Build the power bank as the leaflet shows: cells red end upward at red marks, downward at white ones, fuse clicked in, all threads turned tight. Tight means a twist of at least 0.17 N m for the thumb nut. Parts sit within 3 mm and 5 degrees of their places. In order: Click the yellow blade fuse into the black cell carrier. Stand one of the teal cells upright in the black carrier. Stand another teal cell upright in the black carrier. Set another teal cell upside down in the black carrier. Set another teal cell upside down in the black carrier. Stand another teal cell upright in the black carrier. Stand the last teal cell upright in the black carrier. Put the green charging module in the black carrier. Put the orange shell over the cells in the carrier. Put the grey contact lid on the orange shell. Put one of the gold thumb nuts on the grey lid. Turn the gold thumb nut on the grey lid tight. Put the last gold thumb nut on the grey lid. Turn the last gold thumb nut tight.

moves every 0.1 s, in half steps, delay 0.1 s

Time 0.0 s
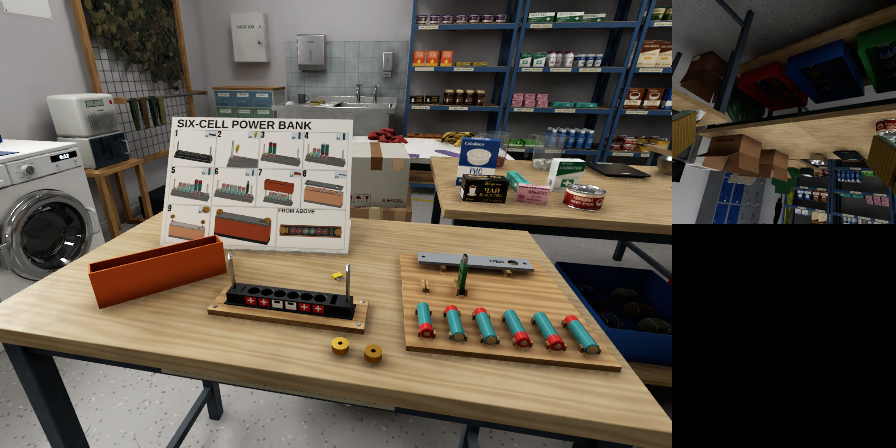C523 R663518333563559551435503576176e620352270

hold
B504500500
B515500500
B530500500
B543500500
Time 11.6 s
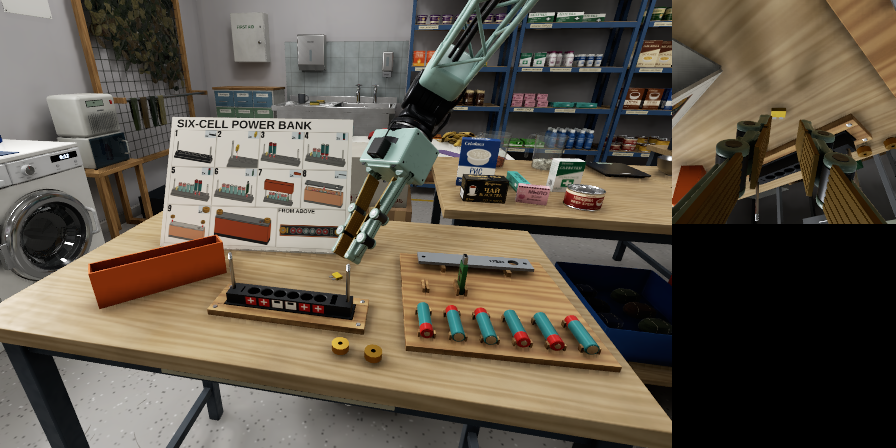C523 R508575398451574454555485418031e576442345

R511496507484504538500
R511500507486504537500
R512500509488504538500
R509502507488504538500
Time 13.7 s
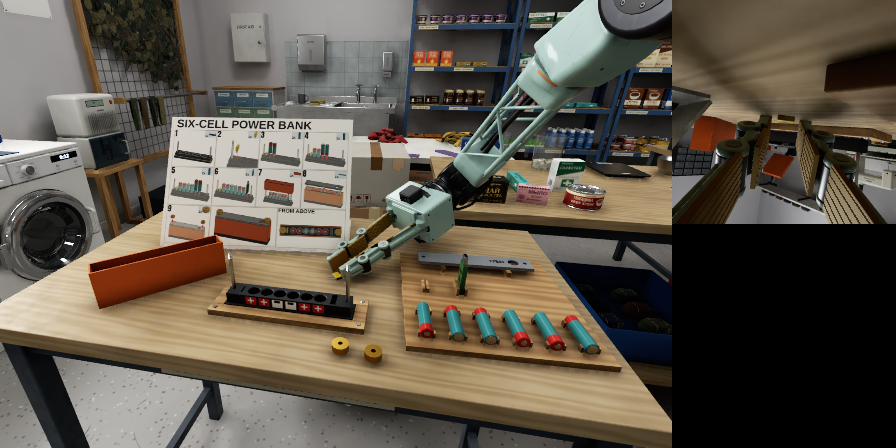C523 R506584397421534448555500416031e590476355

hold
hold
hold
hold
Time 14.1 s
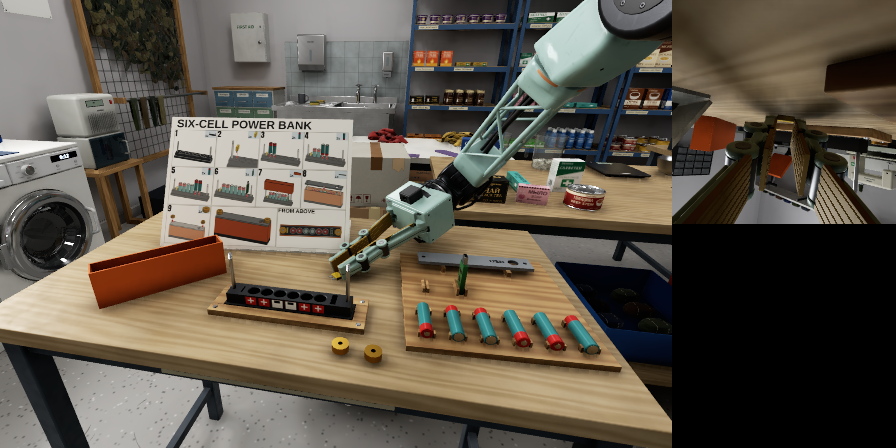C523 R506584397421534449555500416018e590476355

hold
R497480499506498500500
R494462496515496501500
R488460490525492499500
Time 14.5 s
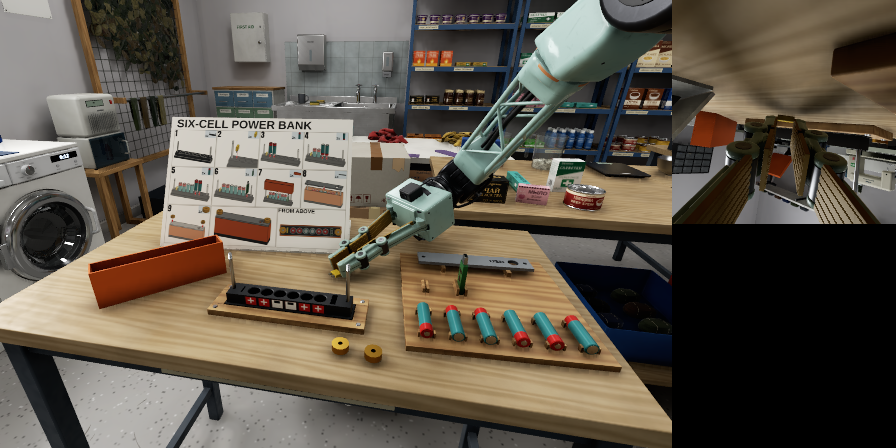C523 R505580397421536450555505417017e590470354

R480470486532488499500
R478480485533484499500
R478484485533482499500
R478486487533482499500
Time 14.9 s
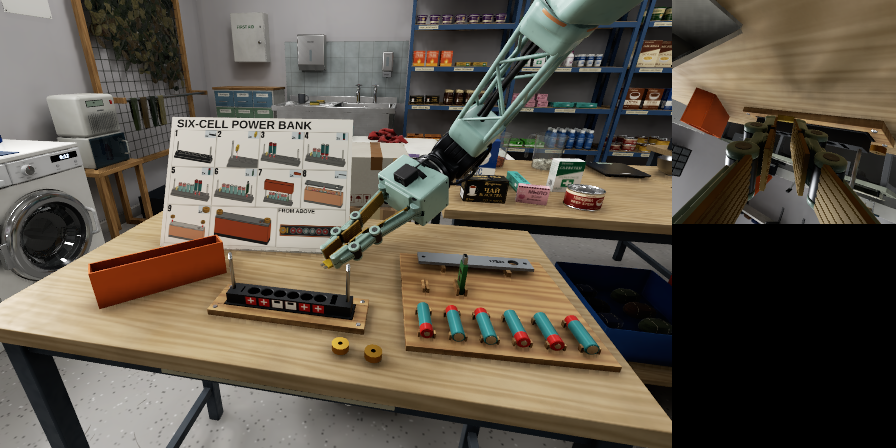C523 R501575394426547452563525427017e584454350

R478488487533484499500
R480488486532484499500
R483490487532482499500
R481492488532482499500
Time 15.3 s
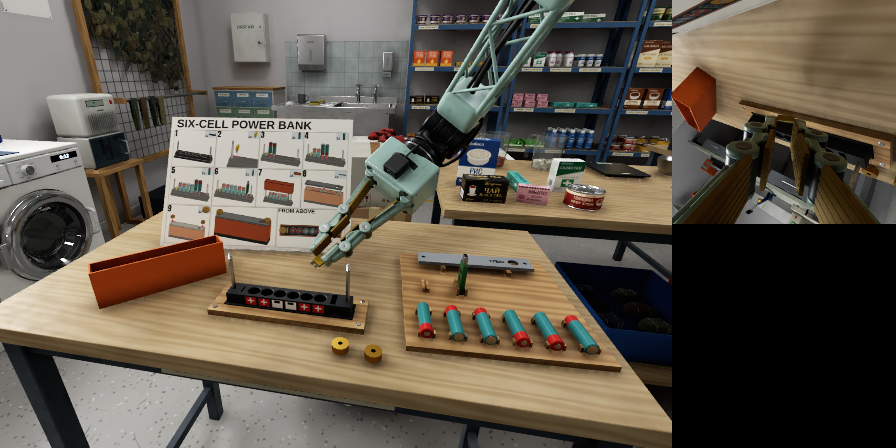C523 R496572391431558457571542444017e579442345

R481492488532480499500
R483494489531480497500
R483494489529480498500
R485494488529480498500
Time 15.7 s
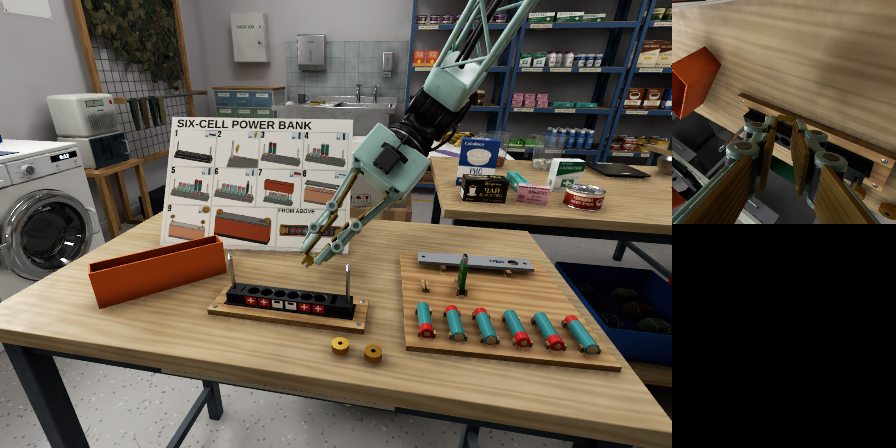C523 R493571388437567461577552463017e574434341

R484492491530478500500
R485494488529478498500
R484496491529478498500
R485494488527478499500
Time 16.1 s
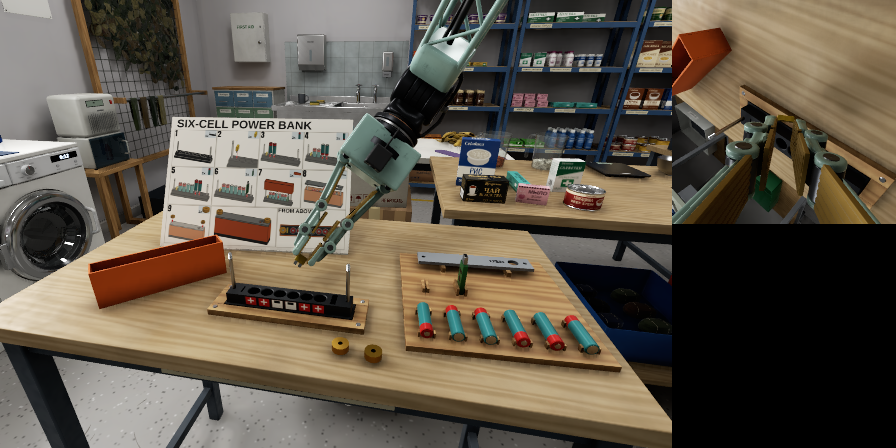C523 R489570386442575467581558489017e569425336

R483494489527476499500
R486494490527476499500
R484496491527476499500
R483496489527476499500
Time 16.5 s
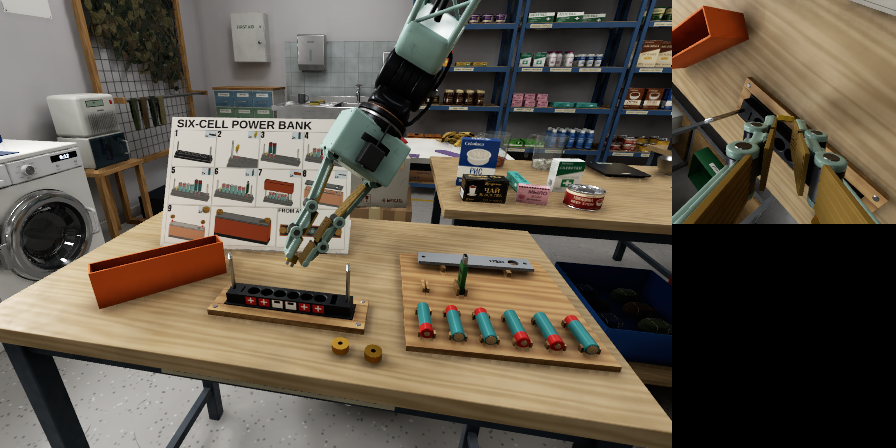C523 R485569384448582474580557520017e563416329

R485496488527476497500
R486496490527476497500
R484496491525474498500
R483498489525474498500
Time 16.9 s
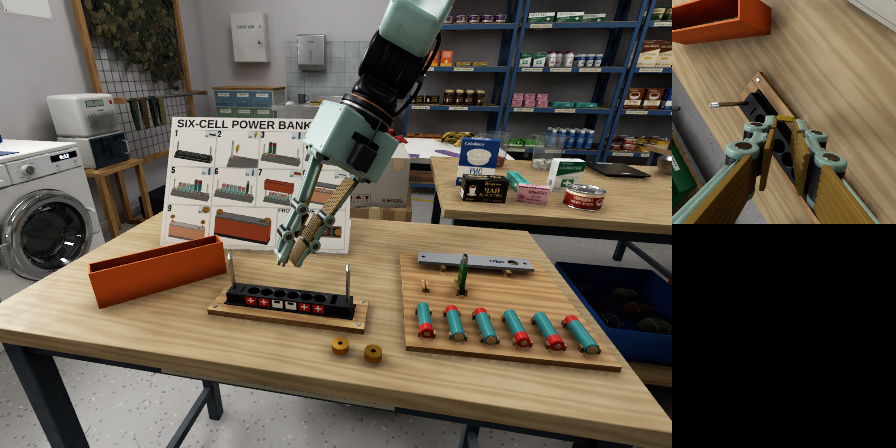C523 R482568382454587481574549546017e558410324

R483498487525474498500
R483494489525474498500
R483496489524474496500
R481500488524474496500
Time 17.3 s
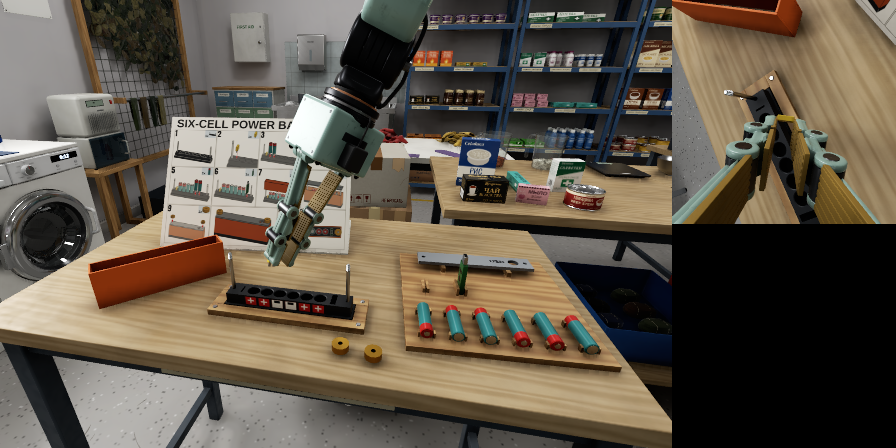C523 R479567379458590488565539565017e555406319

R481498488524472496500
R480498486522472496500
R480500486522472496500
R480500486522472496500
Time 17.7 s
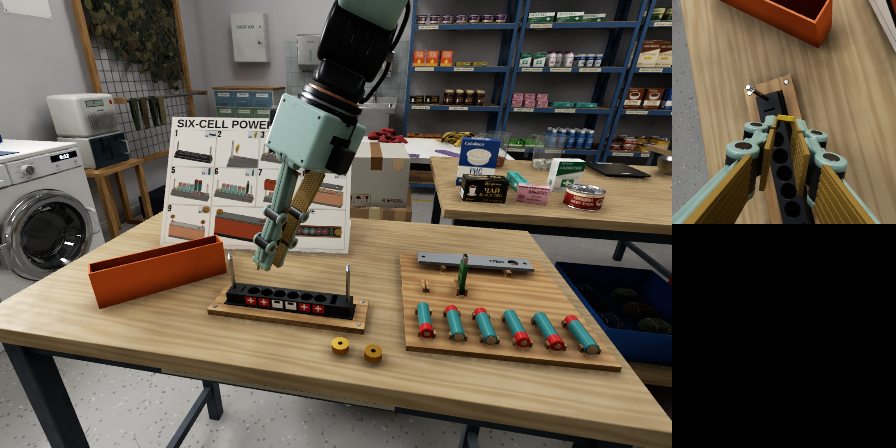C523 R474567377462592495549525584017e550402314

R478502485522472496500
R478504487521472494500
R478510487520474495500
R485520488518478496500
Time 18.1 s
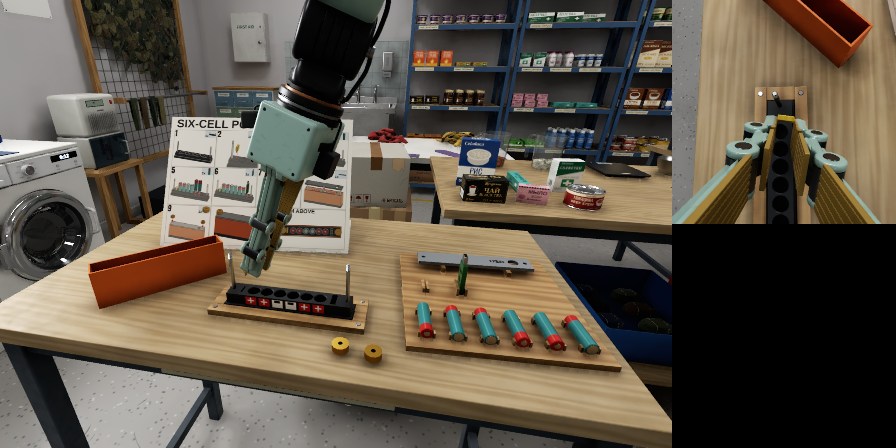C523 R469568373465594503527507596017e543400307

R491530493514482497500
R495522498508490497500
hold
hold
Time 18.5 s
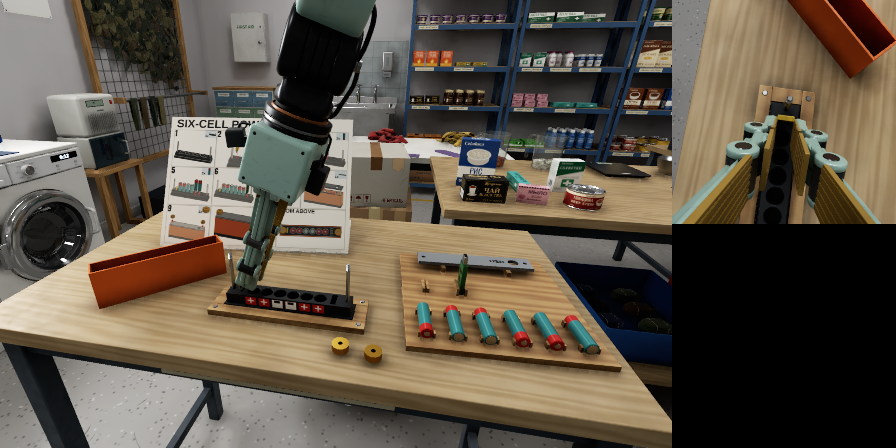C523 R467573372467594507519500598017e540402307

hold
R502506499
R502510499499500503500
R502514499
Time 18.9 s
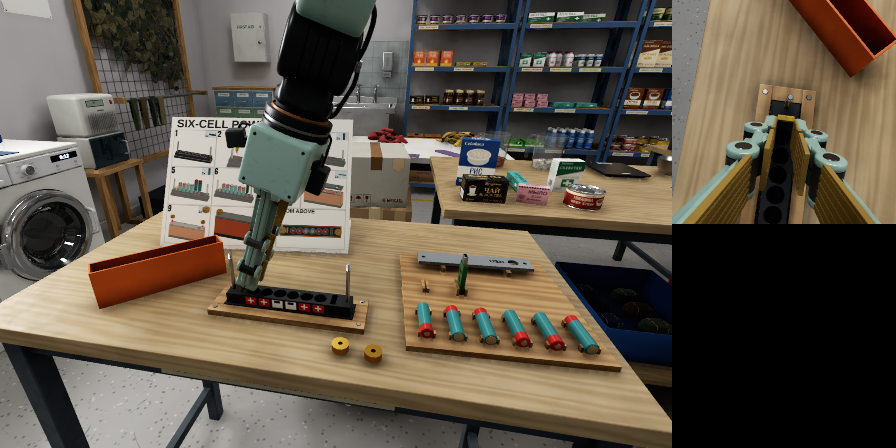C523 R468573372467594507519500598017e540402307

R502516499
R501522497
R501528497
R502534499
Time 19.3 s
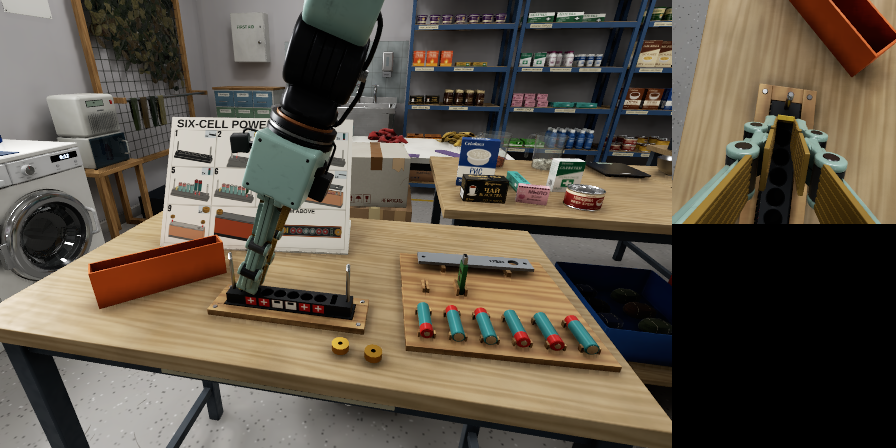C523 R468575372465593507519500598017e540403308

R502538499
R499536498
hold
hold
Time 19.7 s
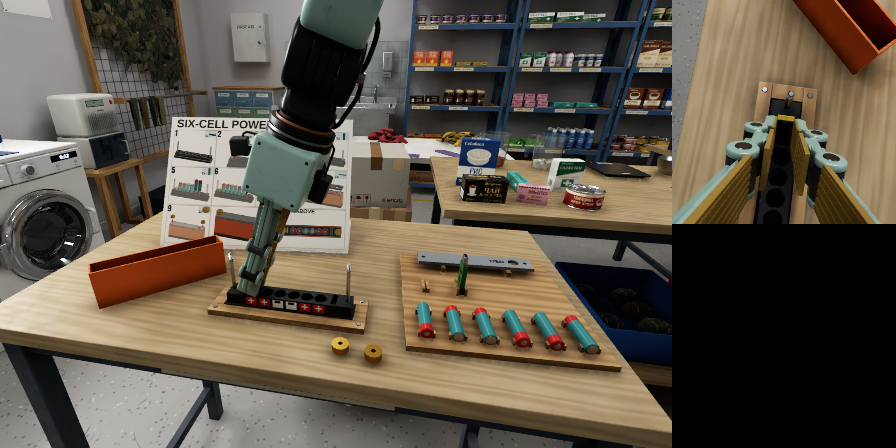C523 R468576372465594506519500598017e540404308

R499518498
R499504498
R499498498
R499496498
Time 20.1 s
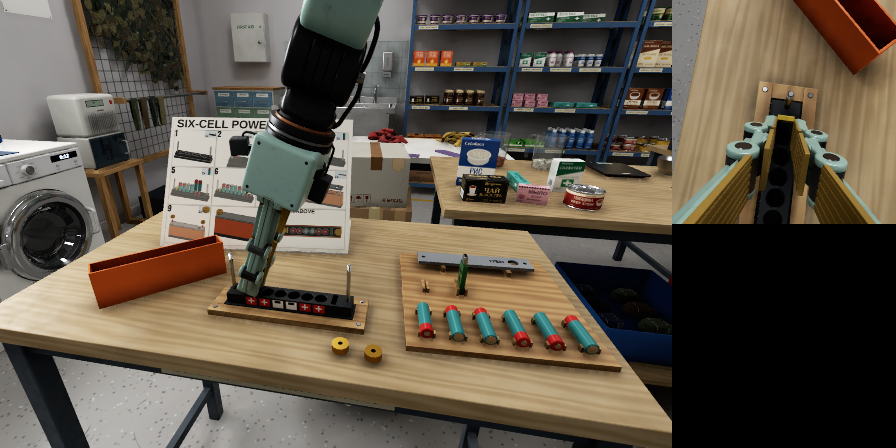C523 R468576372466594506519500598017e540404308

R500496500
hold
hold
hold
R500508500
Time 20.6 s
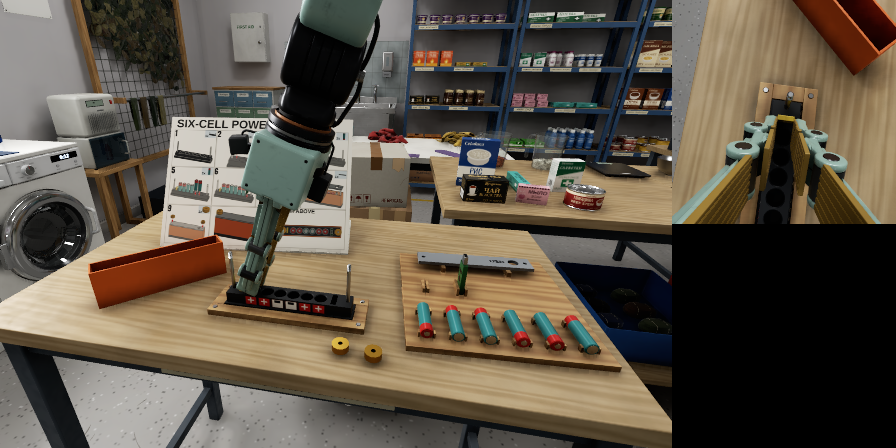C523 R468575372466594506519501598017e540403308

R500516500
R500514500
hold
R500508500
R500502500
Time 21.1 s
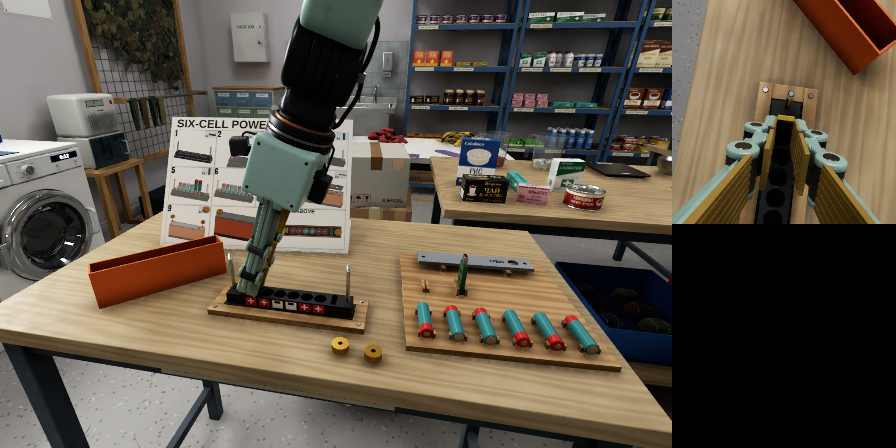C523 R468576372466594506519500598017e540404308

hold
hold
hold
R500502500500500500513
hold
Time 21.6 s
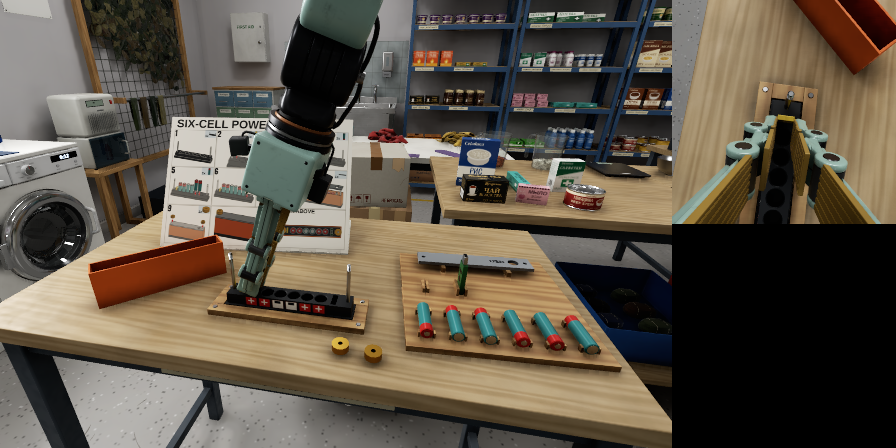C523 R468576372466594506519500598017e540404308

hold
hold
hold
hold
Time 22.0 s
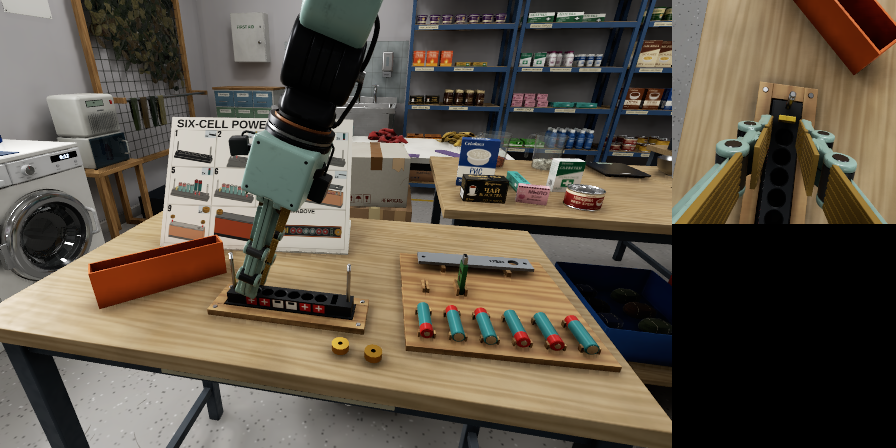C523 R468576372466594506519500598030e540403308

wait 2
R512470498502504499500
R523440494503512501500
R534426488503522503500
R538438482504532501500
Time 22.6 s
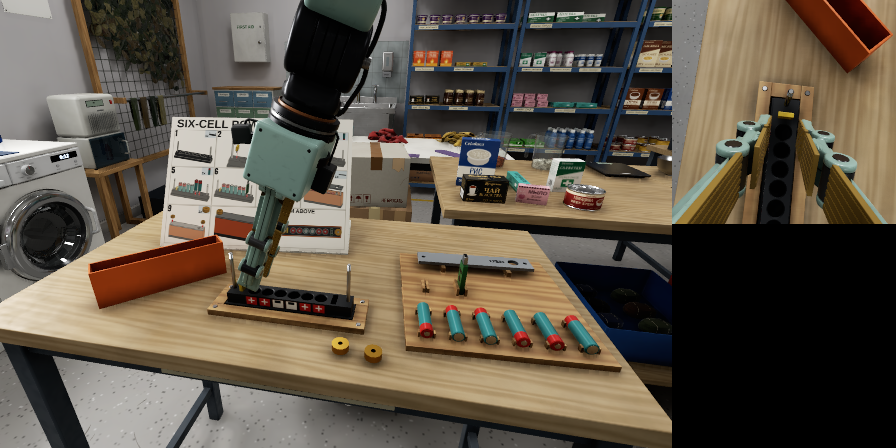C523 R470569371466593509523499597031e542397305

R543452476504536501500
R549460472504536501500
R553474470502536499500
R551480469502538499500
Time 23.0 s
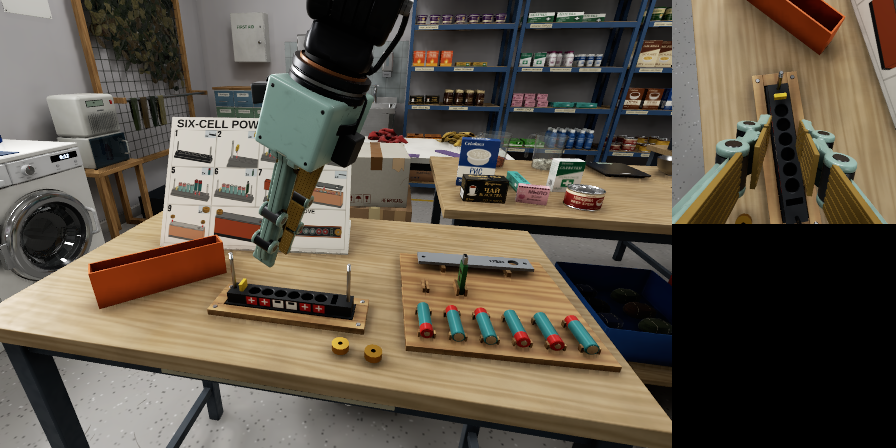C523 R481556366468592523551496586031e549380293

R550486467504536501500
R552494469504536501500
R555500470505536502500
R557506469507534502500
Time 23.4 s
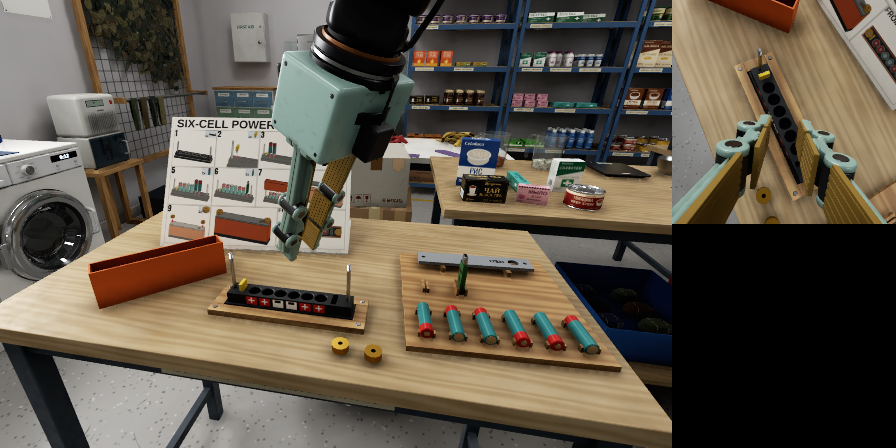C523 R491552360474591534573495568031e550372285

R554506468508534504500
R556506467508536504500
R558508471509536501500
R556510472509536501500
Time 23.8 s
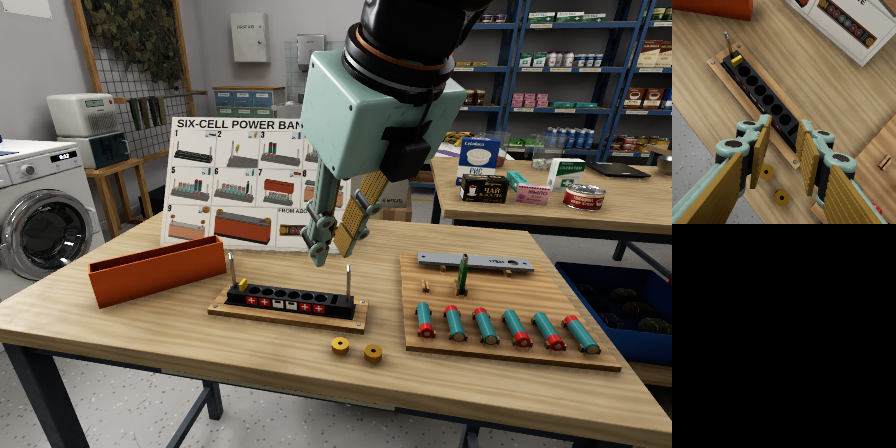C523 R501552354479588544587496550031e550370281

R556512472510536503500
R560516472511538502500
R565522473513536502500
R567530474513536502500
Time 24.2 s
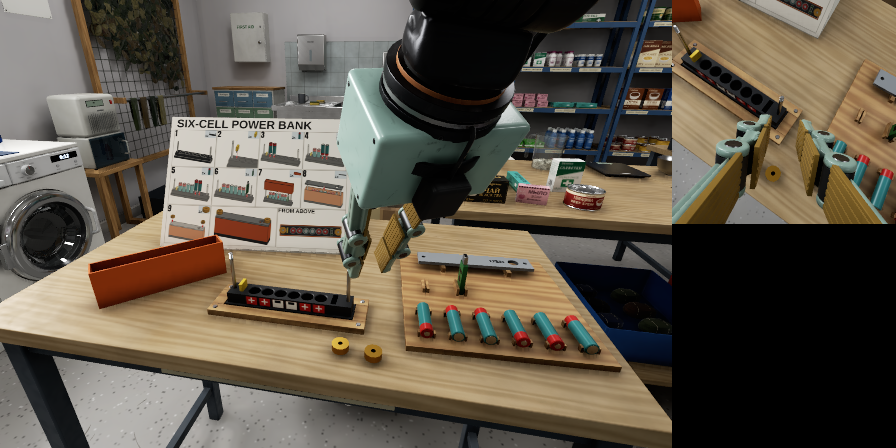C523 R515554347491583555598497521031e544371278

R571546479515536501500
R569558486515536501500
R553572505515532499500
R536578523515526499500
